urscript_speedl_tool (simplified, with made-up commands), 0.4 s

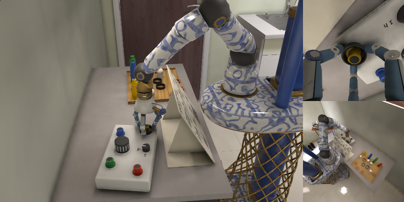R -43 679 922, -1 100 -1, -94 -1 -33, 50, tips 0 -32 146, 29 17 146, -28 17 146. Base. Camera 1552, -2 51 86, 100 3 0

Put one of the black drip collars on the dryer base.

speedl(in_tool([0.000, 0.000, 0.000, 0.00, 0.00, 0.00]), a=5)
rq_move(144)
set_thumb([0.000, -0.036, 0.004])
set_index([0.037, 0.019, 0.006])
set_middle([-0.035, 0.020, 0.006])
set_base([0.000, 0.000, 0.000])
